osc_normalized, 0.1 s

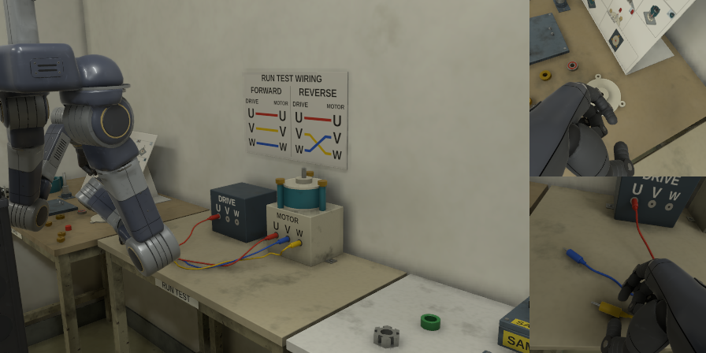R 321 139 790, 14 40 -91, 95 -32 0, 13, tips 17 27 106, 18 67 108, 6 43 74, -10 40 66, -22 39 60. L 388 398 948, 51 -38 -77, -17 -92 35, 13, tips 17 -27 106, 17 -67 108, 6 -44 74, -10 -40 66, -21 -39 60. Base. Camera -358 -1161 1299, 65 72 -22, 74 -68 -3

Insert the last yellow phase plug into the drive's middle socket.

[0.015, -0.002, -0.023, 0.000, 0.000, 0.000, 0.73, 0.000, 0.000, 0.000, 0.000, 0.000, 0.000, 0.000, 0.000, 0.000, 0.000, 0.000, 0.000, 0.000, 0.000, 0.000, 0.000, 0.000, 0.000, 0.000, 0.000, 0.000, 0.73, 0.000, 0.000, 0.000, 0.000, 0.000, 0.000, 0.000, 0.000, 0.000, 0.000, 0.000, 0.000, 0.000, 0.000, 0.000, 0.000, 0.000, 0.000]
